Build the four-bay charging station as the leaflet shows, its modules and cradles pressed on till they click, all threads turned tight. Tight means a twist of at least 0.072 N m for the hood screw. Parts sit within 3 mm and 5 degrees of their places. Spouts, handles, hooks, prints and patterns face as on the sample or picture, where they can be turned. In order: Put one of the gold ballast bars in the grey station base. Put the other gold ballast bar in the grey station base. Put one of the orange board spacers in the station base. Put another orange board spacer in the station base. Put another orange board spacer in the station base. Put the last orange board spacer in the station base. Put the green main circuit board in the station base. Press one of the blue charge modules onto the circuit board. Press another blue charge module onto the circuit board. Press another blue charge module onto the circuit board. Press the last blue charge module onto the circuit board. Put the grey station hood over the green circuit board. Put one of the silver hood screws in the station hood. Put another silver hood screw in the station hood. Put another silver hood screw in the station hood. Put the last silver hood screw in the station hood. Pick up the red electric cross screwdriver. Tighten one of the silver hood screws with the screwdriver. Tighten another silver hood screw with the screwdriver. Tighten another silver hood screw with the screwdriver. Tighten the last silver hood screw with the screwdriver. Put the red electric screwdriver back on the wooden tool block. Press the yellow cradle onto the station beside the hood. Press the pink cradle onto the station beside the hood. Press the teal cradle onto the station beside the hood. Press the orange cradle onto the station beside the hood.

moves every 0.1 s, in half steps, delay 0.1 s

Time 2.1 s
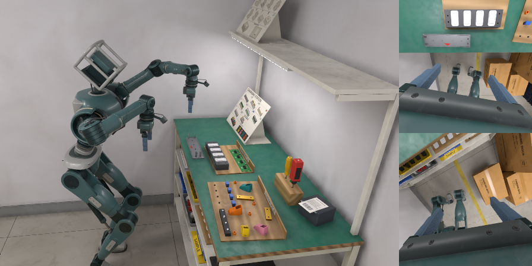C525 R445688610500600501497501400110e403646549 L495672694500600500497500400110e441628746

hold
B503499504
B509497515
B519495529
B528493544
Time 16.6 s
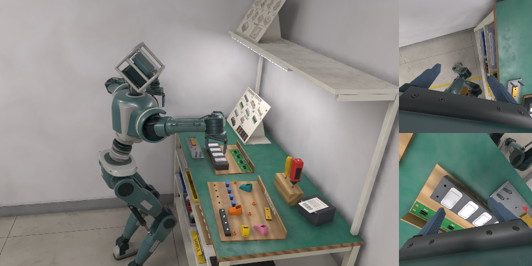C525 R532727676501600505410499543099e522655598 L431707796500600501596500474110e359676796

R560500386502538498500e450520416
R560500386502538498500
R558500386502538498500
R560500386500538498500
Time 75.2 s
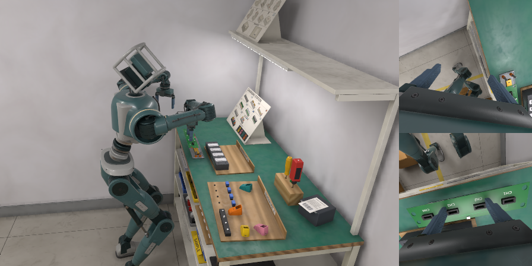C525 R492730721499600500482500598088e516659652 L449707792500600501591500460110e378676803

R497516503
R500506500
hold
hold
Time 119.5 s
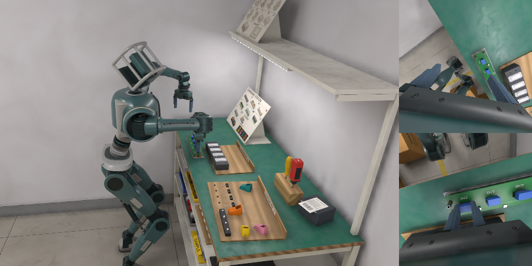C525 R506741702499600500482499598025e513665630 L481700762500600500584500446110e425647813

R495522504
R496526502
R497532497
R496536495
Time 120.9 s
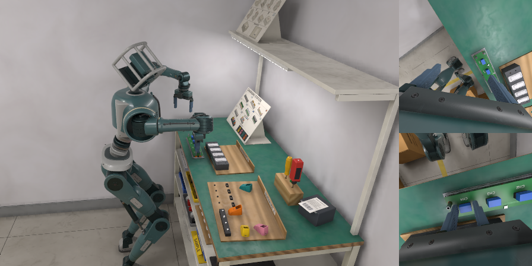C525 R506742702499600501482499598034e513666630 L482700762500600500584500446110e425648813

R504454498500504500540
R520454492500530500540
R540468488500558500540
R546482485498570501540
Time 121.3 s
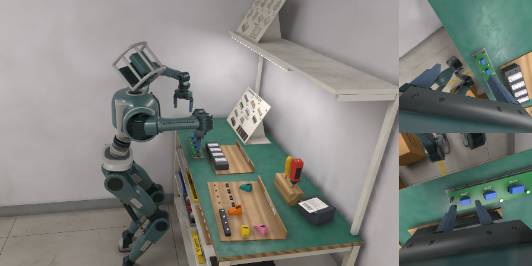C525 R508735701499600501490499600049e513662628 L482700762500600500584500446110e425647813

R542488487499570503536
R538494488500566500500
R538498488500566500500e498488490
R538500487500566500500e499492492
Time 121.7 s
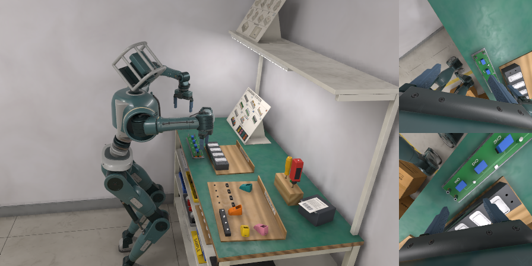C525 R517732699499600501539500592085e513661625 L482700762500600500584500446110e425647813

R538500488500566500500e500498494
R538502488500566500500e500500494
R540502488500566500500
R544502486500564500500
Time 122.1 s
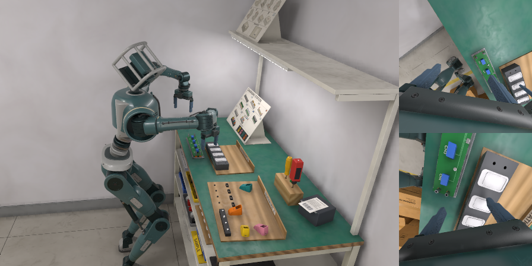C525 R525732696499600501577501563094e513660624 L482700762500600500584500446110e425647813

R544504486500562500500
R536510487500546500500
R527514491500528500500
R516510496499512498500
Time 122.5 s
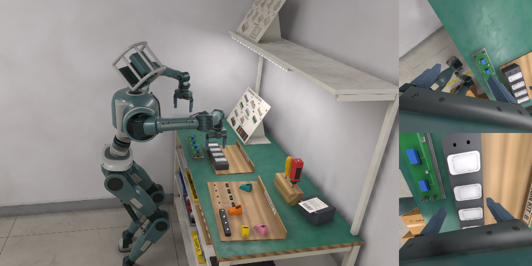C525 R534733693499600501597501526094e513661623 L482700762500600500584500446110e425647813

hold
hold
hold
R500522500
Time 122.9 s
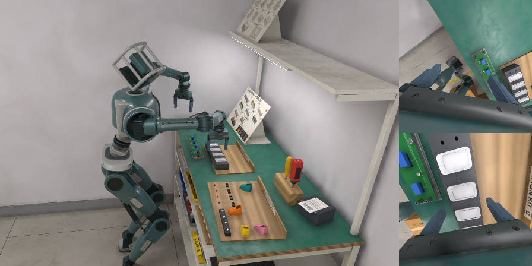C525 R536734693499600501598500520094e513661623 L482700762500600500584500446110e425647813

R498542501
R497546499
R500532500
R500522500
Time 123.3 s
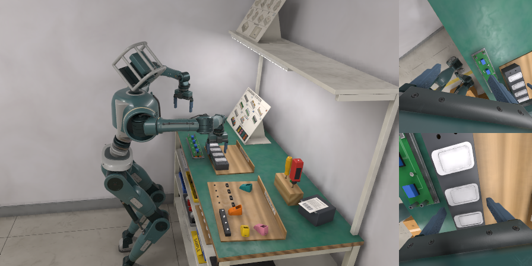C525 R535740693499600501598500521094e513664624 L482700762500600500584500446110e425647813

R500516500
R500510500
hold
hold
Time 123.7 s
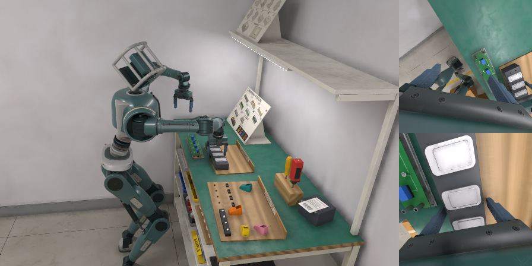C525 R535744693499600501598500520094e513666625 L482700762500600500584500446110e425647813

R500498500501500502472
hold
hold
hold
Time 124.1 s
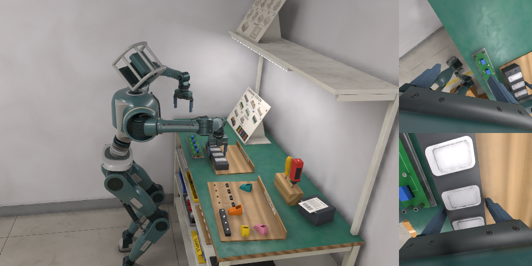C525 R536744693499600501598501521085e513667625 L482700762500600500584500446110e425647813

hold
hold
hold
R500500500499500498491
hold
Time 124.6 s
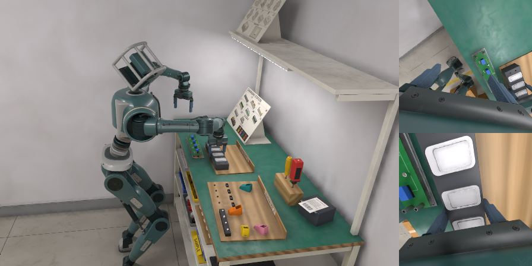C525 R535744693499600501598501521074e513667625 L482700762500600500584500446110e425647813

hold
R500502500498500501500
hold
hold
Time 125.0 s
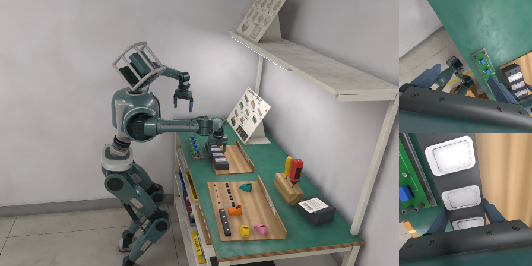C525 R535744693499600501598501521074e513667625 L482700762500600500584500446110e425647813

R499474498
R499446498499498498500
R501436502500482500500
R501446502500462500500
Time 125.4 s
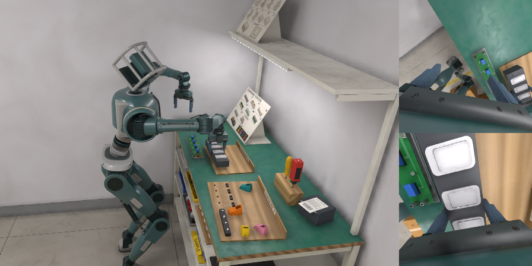C525 R535737693499600501597500522074e513664624 L482700762500600500584500446110e425647813

R500464500500446500500
R502476499500436500500
R500484500500432500500
R500486500500430500500
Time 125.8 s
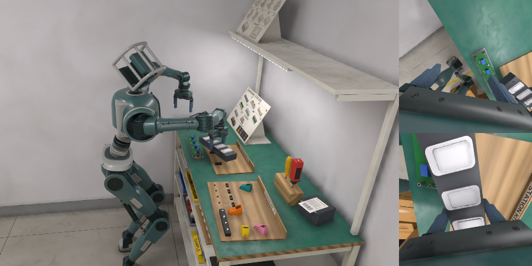C525 R536730693499600501581501559074e513661623 L482700762500600500584500446110e425647813

R500486500500430500500
R500486500500430500500
R500488500500432500500
R500488500500432500500
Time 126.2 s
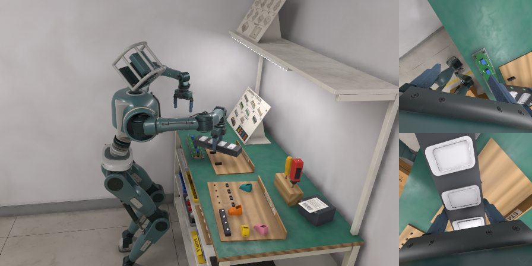C525 R535728693499600501541500591074e513661622 L482700762500600500584500446110e425647813

R500488500500430500500
R500488500500430500500
R500488500500430500500
R500488500500430500500
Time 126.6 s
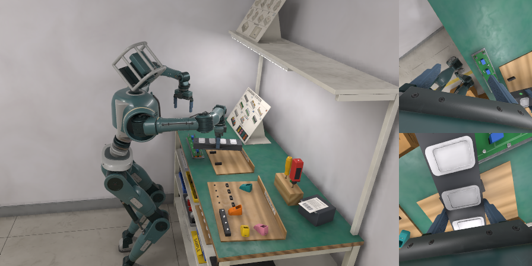C525 R536725693499600500492500600074e513661622 L482700762500600500584500446110e425647813

R500488500500430500500e499496498
R500488500502430499500e499492498
R500486500502430499500
R500488500500430500500
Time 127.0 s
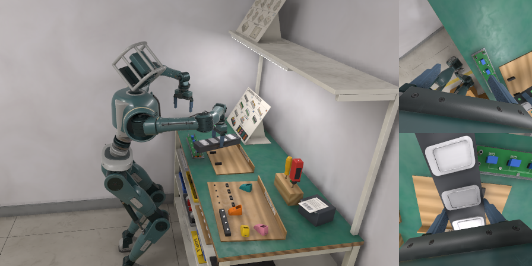C525 R536723693500600501444499583074e513660622 L482700762500600500584500446110e425647813

R500488500500430500500
R500492500500430500500
R500500500500432500500
R500508500500432500500
